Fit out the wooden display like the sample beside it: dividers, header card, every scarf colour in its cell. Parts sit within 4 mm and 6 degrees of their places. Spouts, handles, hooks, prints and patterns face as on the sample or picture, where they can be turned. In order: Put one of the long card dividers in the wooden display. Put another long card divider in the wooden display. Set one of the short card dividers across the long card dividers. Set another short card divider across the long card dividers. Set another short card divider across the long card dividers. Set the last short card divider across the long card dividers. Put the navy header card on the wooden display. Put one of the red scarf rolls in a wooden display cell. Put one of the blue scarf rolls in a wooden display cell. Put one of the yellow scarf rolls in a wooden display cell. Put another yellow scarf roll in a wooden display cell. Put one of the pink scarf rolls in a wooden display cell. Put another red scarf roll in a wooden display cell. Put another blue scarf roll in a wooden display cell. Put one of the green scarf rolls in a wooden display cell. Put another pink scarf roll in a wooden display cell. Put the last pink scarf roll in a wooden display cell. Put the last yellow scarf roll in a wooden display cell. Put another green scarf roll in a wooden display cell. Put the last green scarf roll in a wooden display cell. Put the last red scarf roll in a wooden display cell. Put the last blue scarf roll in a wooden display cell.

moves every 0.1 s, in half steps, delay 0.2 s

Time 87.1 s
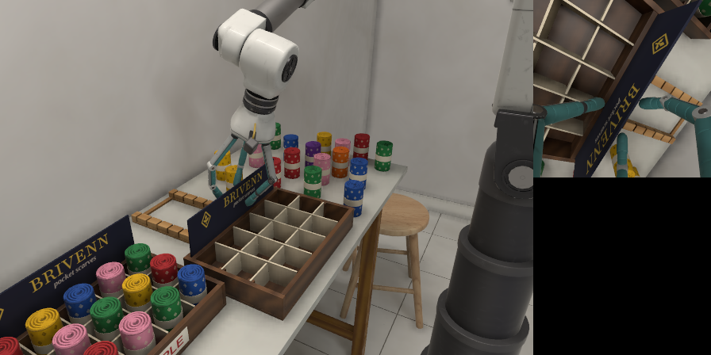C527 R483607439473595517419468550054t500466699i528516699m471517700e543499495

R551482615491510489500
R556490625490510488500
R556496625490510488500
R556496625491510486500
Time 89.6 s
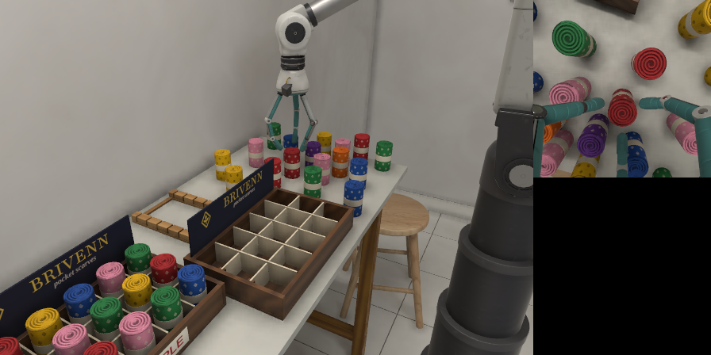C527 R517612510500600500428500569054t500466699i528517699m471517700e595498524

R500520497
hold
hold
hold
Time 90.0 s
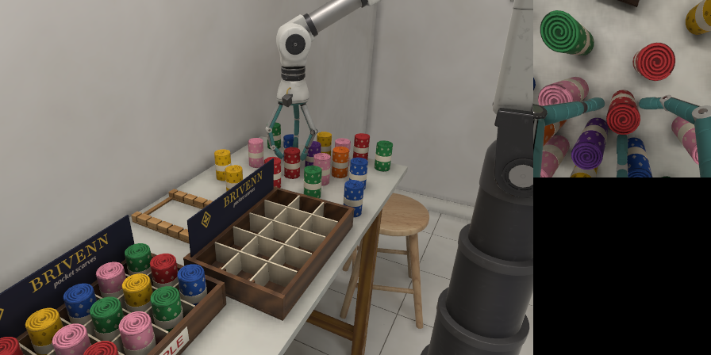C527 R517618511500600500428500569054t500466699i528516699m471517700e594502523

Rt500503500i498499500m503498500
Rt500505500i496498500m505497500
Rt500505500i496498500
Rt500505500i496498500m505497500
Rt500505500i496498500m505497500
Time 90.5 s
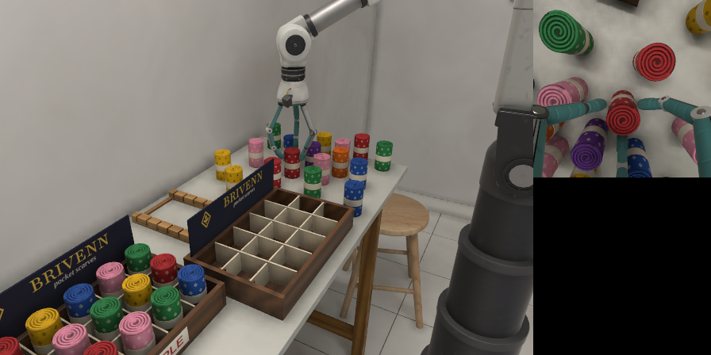C527 R517618511500600500428500569048t500469699i526516699m474515700e593502523

Rt500505500i496498500m501500500
Rt500502499i497498499m504498498
Rt500507498i490494497m511493496
Rt500509497i487492496m515491495
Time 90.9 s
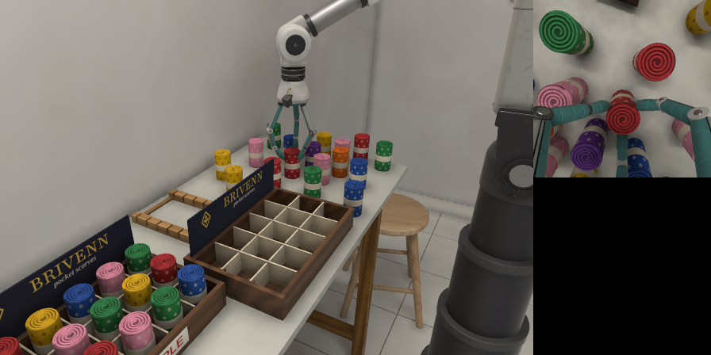C527 R517618511500600500428500569041t500475700i524514700m476514700e593502523

Rt500510497i486493496m514492496
R503496497t500511497i485492496m515492496
R501484496t500512497i483491495m517490495
R501468496i482490494m518489494
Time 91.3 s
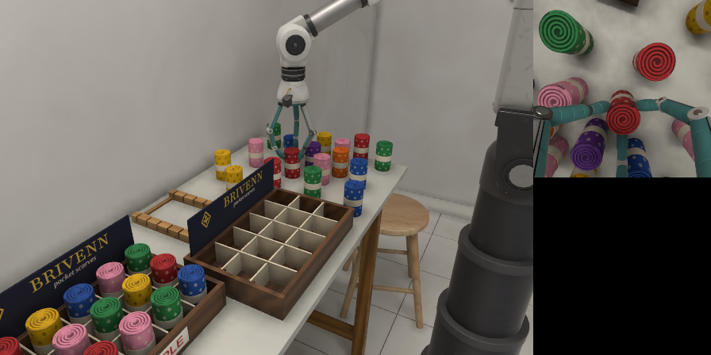C527 R517618511500600500428500569039t500476699i523514699m478513699e593502523

R500436489
R499410475
R499398448m518490495
R500400418e499456501
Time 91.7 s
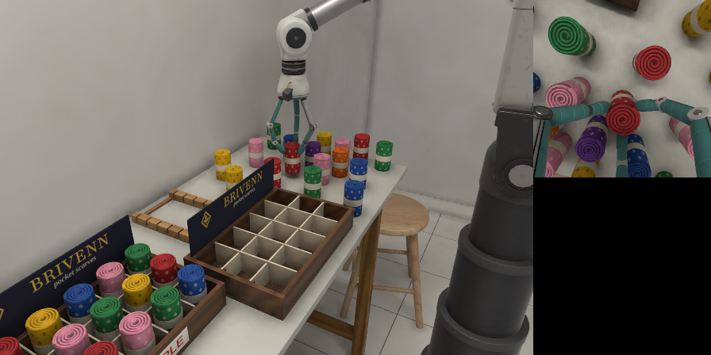C527 R517613510500600500428500569038t500476699i523513699m478513699e595500524

R500422388501498499500e479462497
R498442370500496497500
R497468359
R493482357499496499500
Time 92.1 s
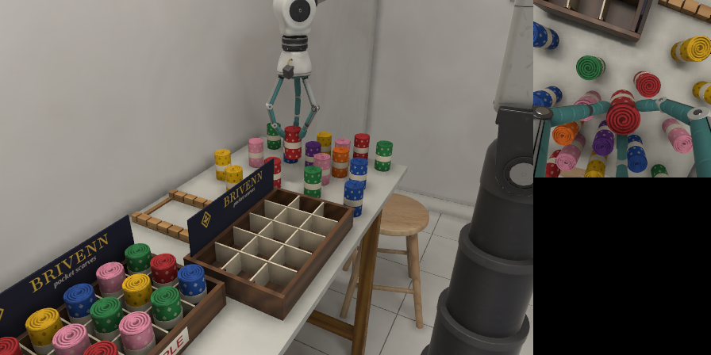C527 R517597497500600500427500569038t500476699i523513699m478513699e595492524

R483492356
R470494358e407502468
R453496362500498500500e392504458
R441498366500496500500e388504448
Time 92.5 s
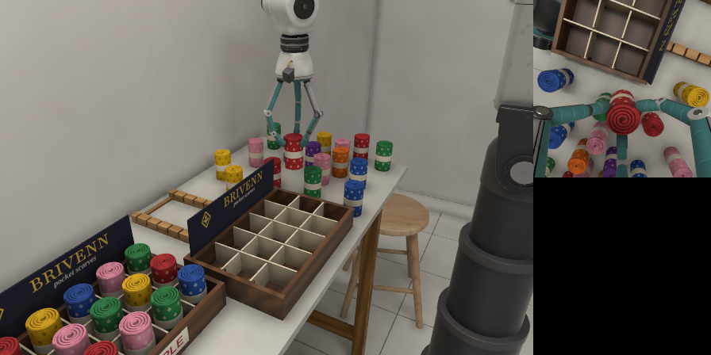C527 R515595477501600500426500567038t500476699i523513699m478513699e585491521

R431498371e386510441
R427498376499496501500e390514431
R427502376e394518426
R426500380499498501500
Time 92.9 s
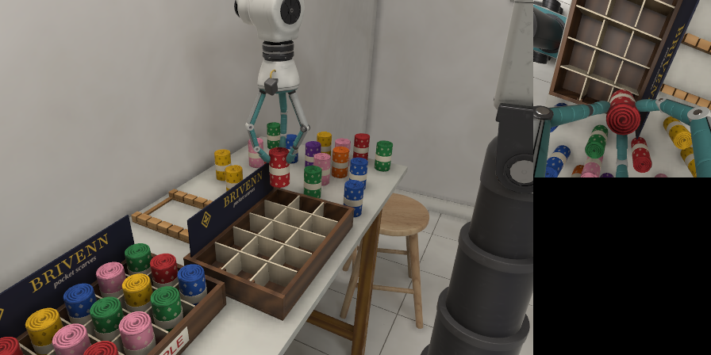C527 R506594455501600500425500566038t500476699i523513699m478513699e565492513

R427504381499498501500i482491494m519491494
R427504384
R427510384499498501500
R430514387
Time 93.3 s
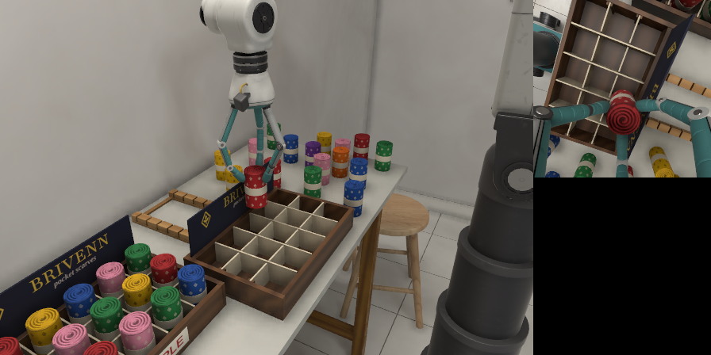C527 R492595432501600500424501565038t500476699i523513699m478513699e547495499

R435522394500496500500
R442530406
R458534431
R476532456
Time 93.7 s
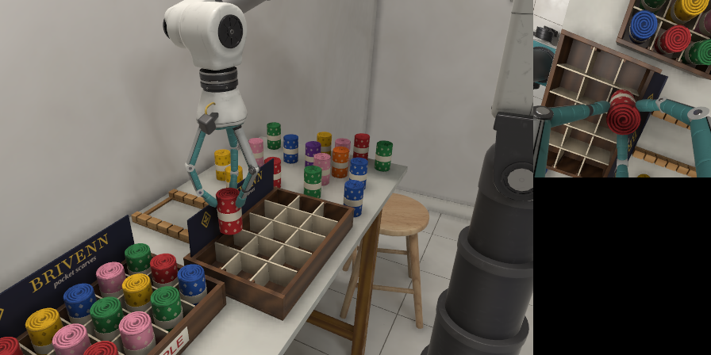C527 R482598416501600499423501564038t500476699i523513699m478513699e534499483

R489522479500500503500
hold
hold
Ri481492494
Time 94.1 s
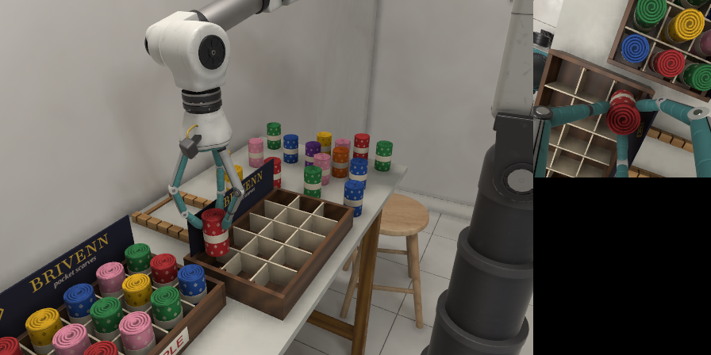C527 R476603407501600500423501563038t500476699i523513699m478513699e528503474

hold
hold
R500512500501500501500
R500528500
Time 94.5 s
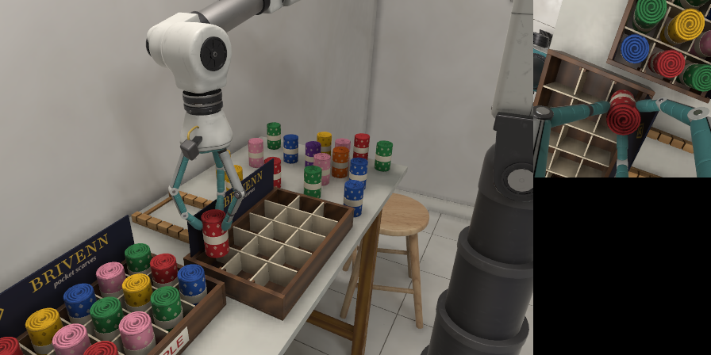C527 R476604407500600500423501563038t500476699i523514699m478513699e528504474

R501552501
R501566499501500501500
R501564499
R501550496
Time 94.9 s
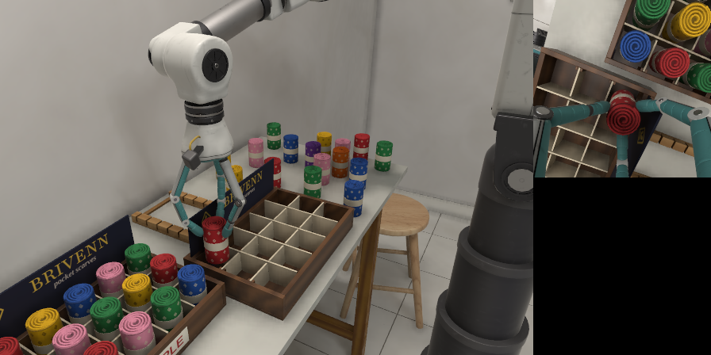C527 R476609407500600500423500563038t500476699i523514699m478513699e528506473

R501528499
hold
hold
hold
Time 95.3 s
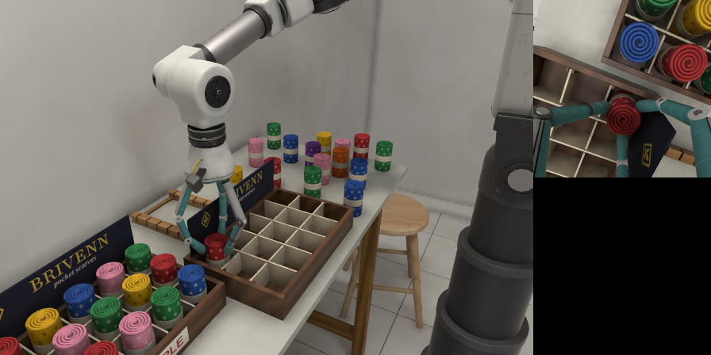C527 R476617407500600500423499563038t500476699i523514699m478513699e529511471

R500500497t500506499i490496498m509495498
Rt500501500i500500501m500500501
Rt500499500i501500500m499501500
Rt500498500i501501500
Ri501501499m499501499
Rt500498500i502501500m498501500
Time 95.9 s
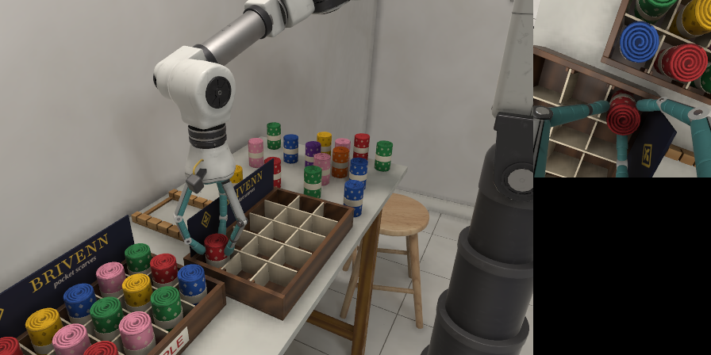C527 R476617407499600500423499563042t500474699i524515699m476514700e529511471

Rt500495500i504502500m495503500
Rt500495500
Rt500496500
hold
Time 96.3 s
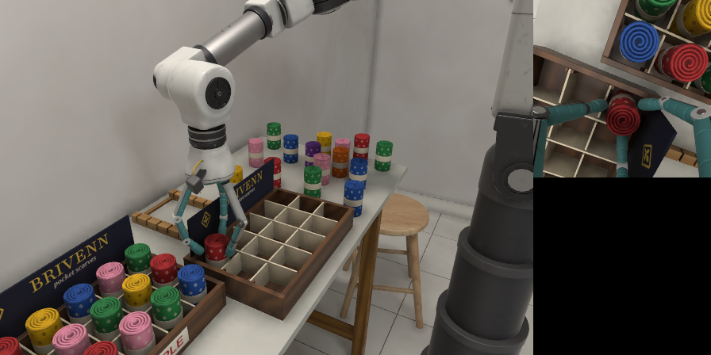C527 R476617407500600500423499563050t500470699i527516699m473516700e529511471

R500492497
R500480497
R501456499
R504428501
R523420513
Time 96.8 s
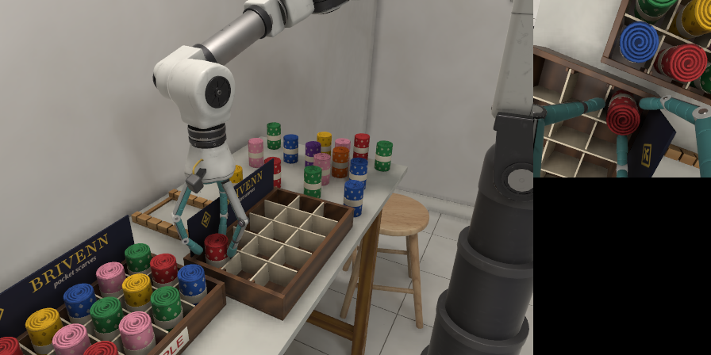C527 R476616407500600500423499563054t500467699i528517699m471517700e529511471

R555436537
R587462559500498500500
R606482574
R614492578
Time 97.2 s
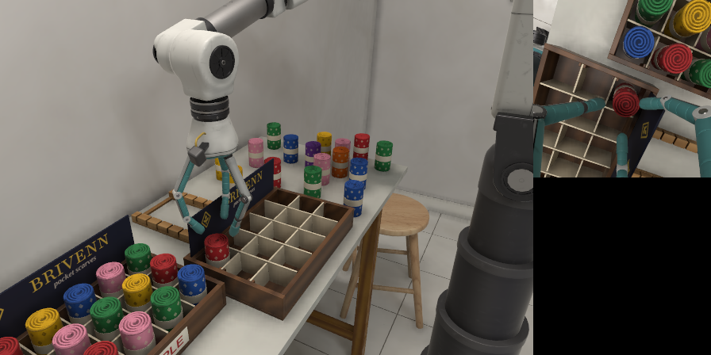C527 R478607409499600500423499563054t500467699i528517699m471517700e530504477

R614496578500498497500
R612498576
R612500576500498497500e584478583
R612500576501498499500e591478581
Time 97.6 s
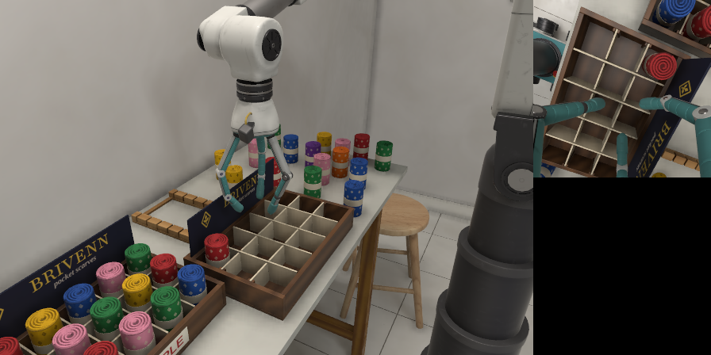C527 R495603421498600500422499563054t500467699i528517699m471517700e542500493

R611500575501498499500
R612500573
R609502573500498497500
R606506574
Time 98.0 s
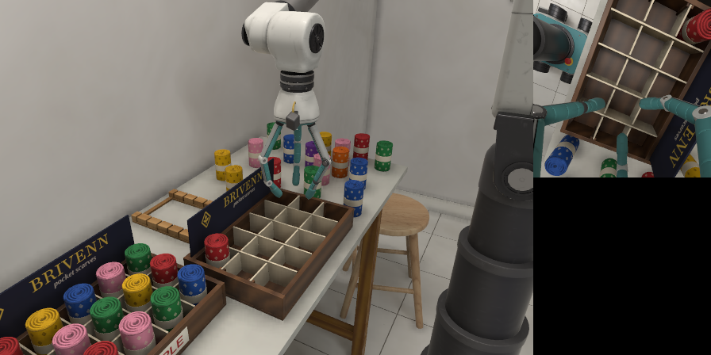C527 R515603436499600500421499561054t500467699i528517699m471517700e556497507

R605508572501498499500
R600514568501496499500
R593520561e613496539
R576526548e593500529
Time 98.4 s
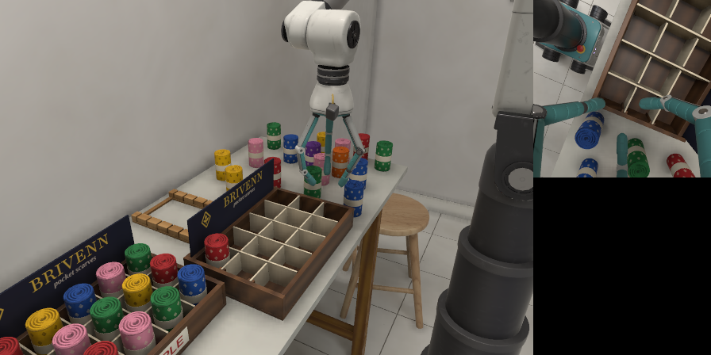C527 R533605449499600500420500561054t500467699i528517699m471517700e575495518

R552528532
R526522516
hold
R503504500
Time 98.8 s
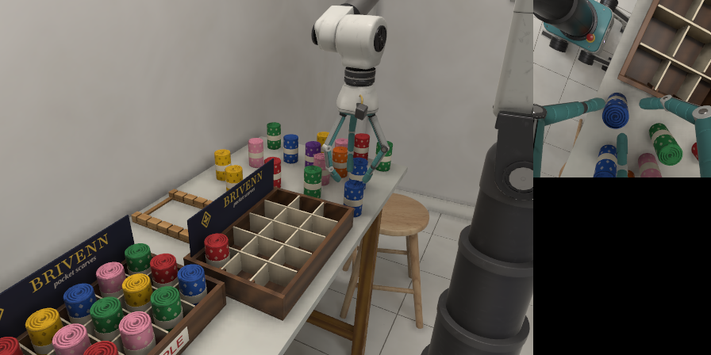C527 R547609458499600500420500560054t500467699i528517699m471517700e591495523

hold
hold
hold
R504500504500498500500
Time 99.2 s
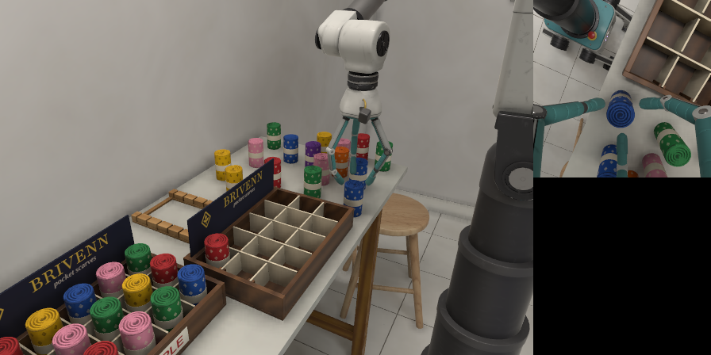C527 R548610459500600500420500559054t500467699i528517699m471517700e592496523

R509506508500496500500
R509522511
R507538507
R504542501
R500536497
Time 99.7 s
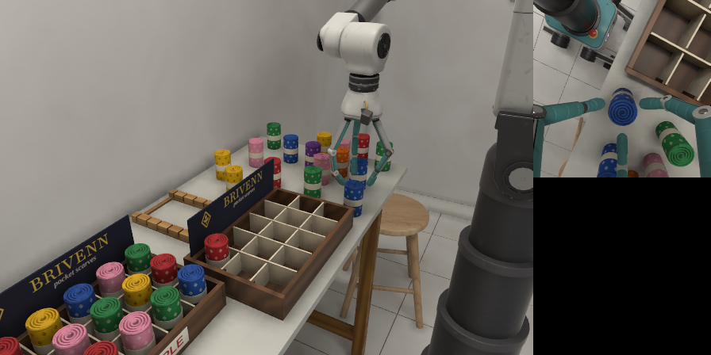C527 R549612460500600500419500558054t500467699i528517699m471517700e594496524

R500522497
hold
hold
hold
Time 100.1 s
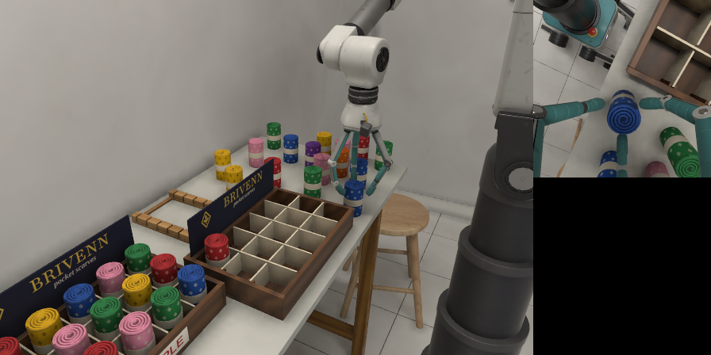C527 R549618461500600500419500558054t500467699i528517699m471517700e593500523

hold
Rt500504500i496497500m504497500
hold
Rt500504500m504498500
Rt500504500i496498500m504498500
Ri496498500m504498500
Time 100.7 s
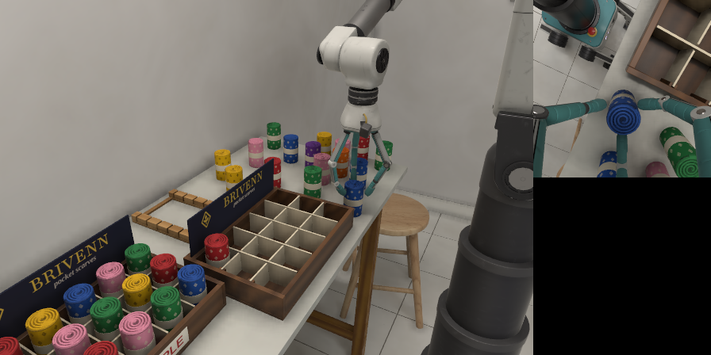C527 R549619461500600500419500558047t500470699i525515699m474515699e593500523

Rt500504500i496498500m504498500
Rt500502500i497498499m504498499
Rt500507498i490494497m510494497
Rt500512496i483490494m517490494
Rt500513496i482490494m518490494
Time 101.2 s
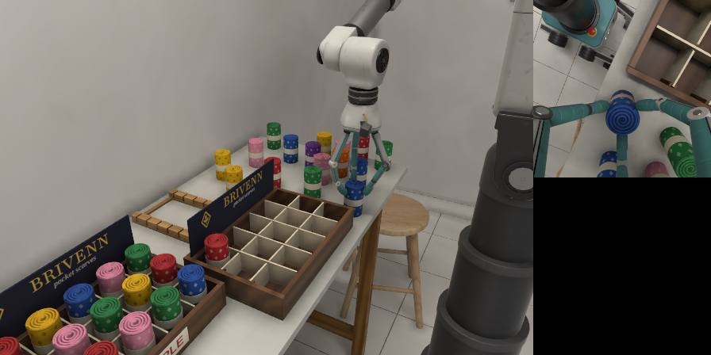C527 R549618461500600500419500558041t500474699i523514700m476514700e593500523

R501492496
R501480496
R497458494
R493432490
